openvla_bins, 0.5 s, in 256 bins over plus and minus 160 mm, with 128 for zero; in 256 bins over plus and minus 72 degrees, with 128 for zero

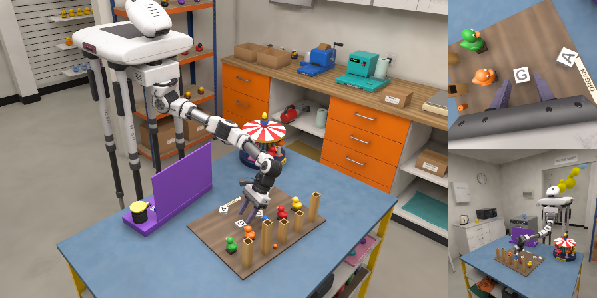R 83 265 1385, -43 87 24, -49 -45 75, 48. Base. Camera 1846, 0 -86 -52

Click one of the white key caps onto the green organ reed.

128 130 129 128 128 128 110 128 128 128
